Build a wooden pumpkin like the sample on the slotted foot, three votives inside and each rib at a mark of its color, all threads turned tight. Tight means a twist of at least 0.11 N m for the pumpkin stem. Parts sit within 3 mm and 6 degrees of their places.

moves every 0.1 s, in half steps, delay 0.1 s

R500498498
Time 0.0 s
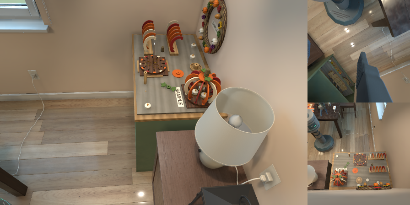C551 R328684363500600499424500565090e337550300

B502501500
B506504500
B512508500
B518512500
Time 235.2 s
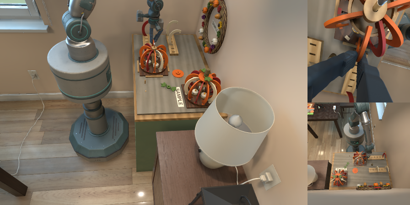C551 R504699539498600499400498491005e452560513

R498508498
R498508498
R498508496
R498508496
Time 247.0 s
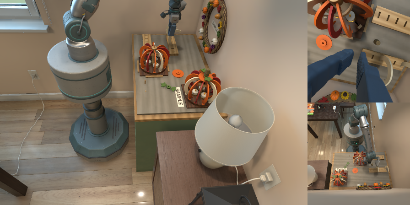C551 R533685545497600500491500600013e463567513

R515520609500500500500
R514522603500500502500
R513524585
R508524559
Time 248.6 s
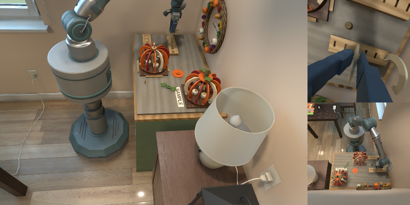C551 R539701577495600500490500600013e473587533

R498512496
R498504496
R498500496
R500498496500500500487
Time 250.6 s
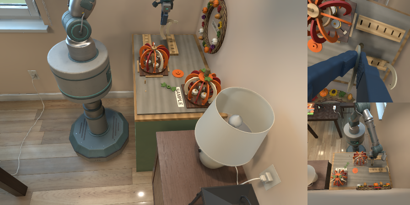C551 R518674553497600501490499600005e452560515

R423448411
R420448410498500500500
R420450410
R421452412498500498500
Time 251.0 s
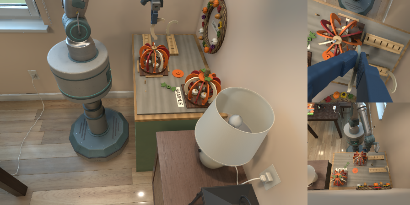C551 R502663535499600502490498599005e432549502

R423456413
R434468424
R450486441
R472528467
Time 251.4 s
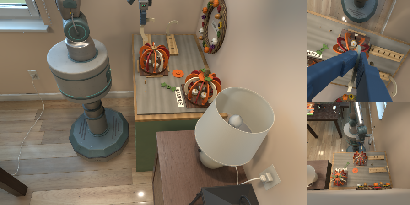C551 R487656518500600502490498599005e411544491

R489570489
R498602500500500500500
R500614502
R498618500
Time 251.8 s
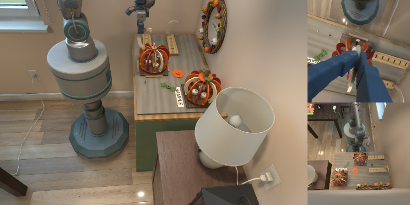C551 R485672515499600501490499600005e416545492

R498610498
R498588498
R496560500
R496530500
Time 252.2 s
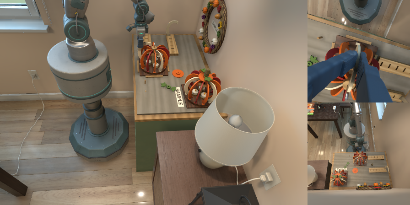C551 R485694515499600501490499600005e435550498

hold
hold
hold
hold
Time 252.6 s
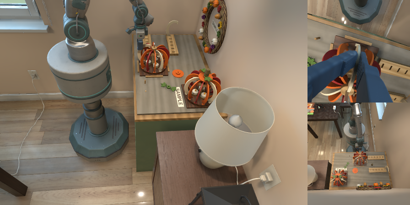C551 R484697515500600501490499600005e438551499

R498498496502500500500
R497500494504500500500
R498504496
R498508498
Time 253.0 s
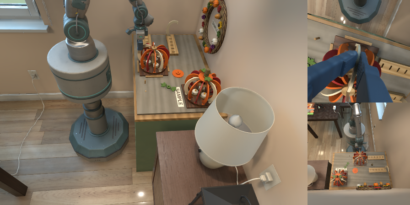C551 R484697515500600503490497599005e438551499

R498508500
R498508500
R498508500
R498508498
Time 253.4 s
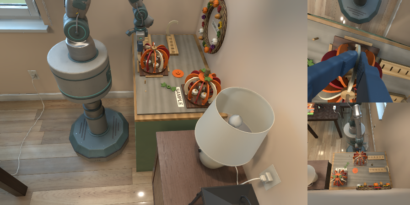C551 R484699515500600503490497599005e440552499

R498508498
R498508498
R498508498
R498508498
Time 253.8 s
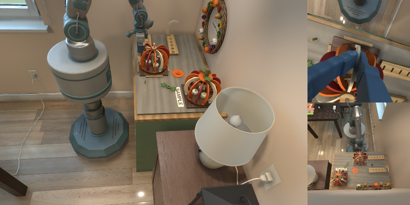C551 R484702515500600503490497599005e443553500

hold
hold
hold
R498498500
R498498504496502500500
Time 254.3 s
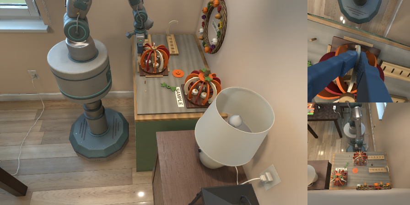C551 R484703515500600503490497599005e444553500

R499496506494502503500
R501496506496500502500
R500498504496500502500
R500498502496500502500
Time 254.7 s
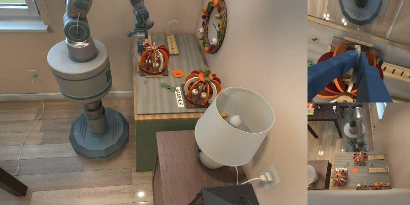C551 R485702516498600500491500600005e444554502

R500498502
hold
hold
R498496498504500498500
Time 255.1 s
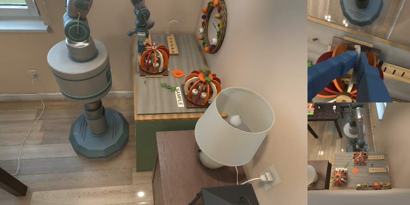C551 R485703516497600498491502600005e445554503

R495498494506500497500
R495498494506500497500
R495498494504500498500
hold
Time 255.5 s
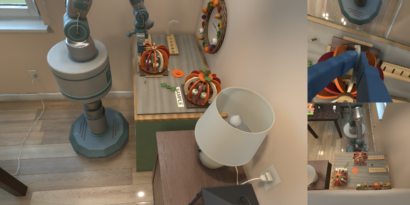C551 R484702515499600501491499600005e444554501

hold
hold
hold
hold
R498498502
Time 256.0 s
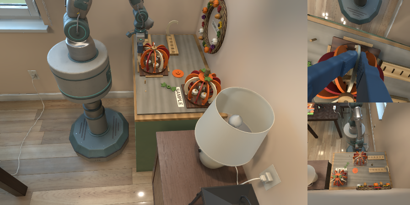C551 R484702515499600502491498600005e444553501

hold
R498498500
hold
hold
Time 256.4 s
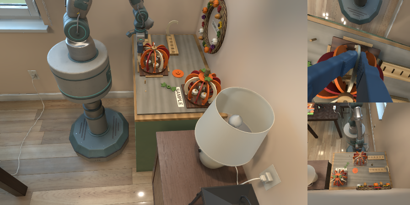C551 R484703516499600501491499600005e444554501

R498498500500500500510
R498498500500500500507
hold
hold
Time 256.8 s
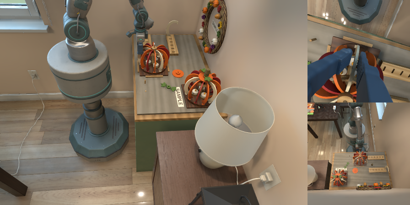C551 R484703516499600501491499600014e444554501

hold
R498496502
R498478504
R498448502
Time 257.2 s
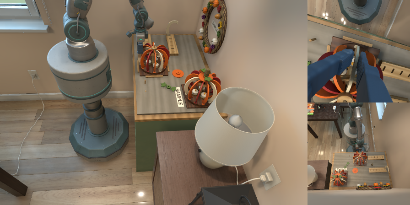C551 R484702516499600501491499600013e444553501

R496424498
R496412498
R500426504500480500500
R506458516500446500500
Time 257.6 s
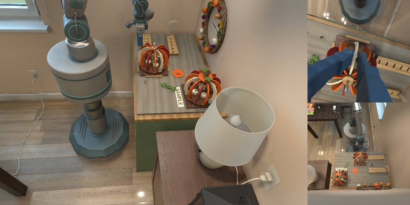C551 R484686516500600502489498599013e430548497

R511486525500416500503
R511498531500400500500
R509502533500394498500
R509506533500392498500
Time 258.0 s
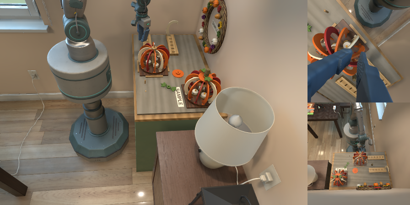C551 R486683522499600501432499574016e428548497

R509510531500392498500
R509512531500392500500
R509516531500392500500
R511518531500396500500
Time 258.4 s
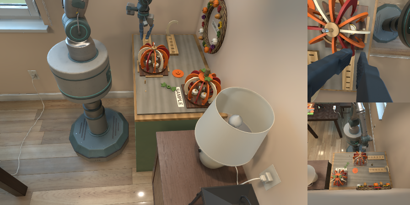C551 R489686529499600500400499502016e433549502

R509520525500412498500
R506522519502434498500
R501516510502458500500
R500506502500482500500
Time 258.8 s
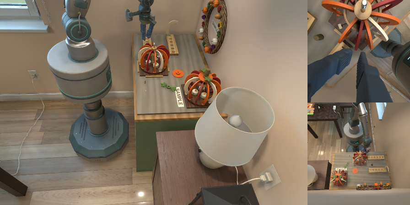C551 R491691534500600500416500445016e438552506

R498500498
hold
hold
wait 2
R498496498
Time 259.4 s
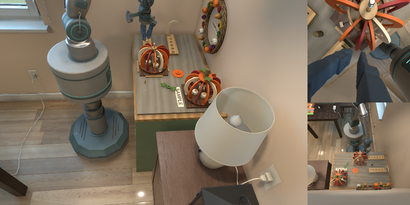C551 R491692535500600500419500442016e439552507

hold
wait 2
R498504498
R498512496498500500500
R500520496
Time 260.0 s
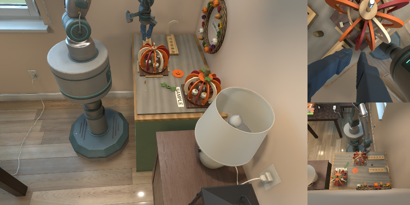C551 R491692535500600500419500442016e439553507

R500526498
R498528498
R498526498
R500518500
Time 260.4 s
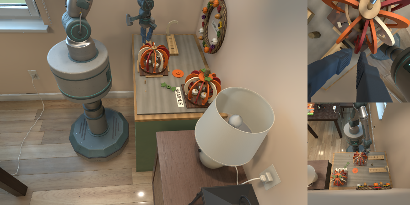C551 R491697534499600499418499442016e444555509

R500512500
R502504502
R504500502
R504498502
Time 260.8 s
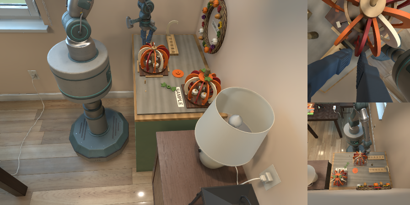C551 R491701535499600499419499442016e446557511

R502498502
hold
hold
R496496496
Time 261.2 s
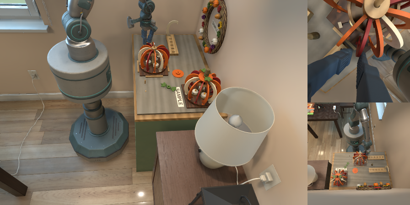C551 R492701535499600499419499442016e447557511

R493494495
hold
hold
hold
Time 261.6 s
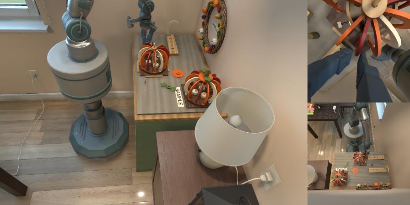C551 R492700535500600499419499442016e446556511

R498470498
R498440498
R496422496
R498422500
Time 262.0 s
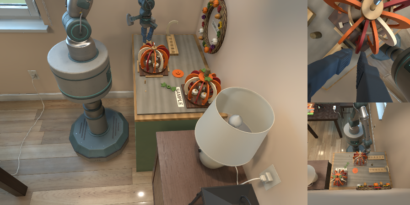C551 R492694535500600499419499442016e442554508

R510440515500494500500
R524466534500484500500
R540488562500472502500
R555500585500464502500
